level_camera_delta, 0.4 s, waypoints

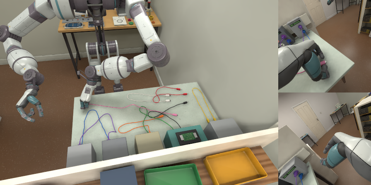R -533 782 471, 66 44 -62, -68 -1 -73, 12, tips 22 35 153, 23 80 155, 8 55 93. L -340 944 682, -17 99 3, 9 -1 100, 15, tips 24 -33 133, 26 -83 135, 9 -54 92. Base. Camera 943, 3 76 65, 100 -4 0

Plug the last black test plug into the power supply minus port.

R500501500500500499501t500499501i500501500m500500500 L505480500500499500497t500498500i500503500m500500499 B500500500
